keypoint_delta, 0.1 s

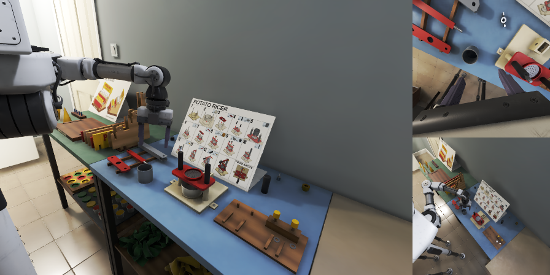R -167 288 618, -8 99 -10, 100 8 5, 75. Base. Camera 456, 2 38 92, 100 -6 0

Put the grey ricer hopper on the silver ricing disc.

R466540506510505495506499527
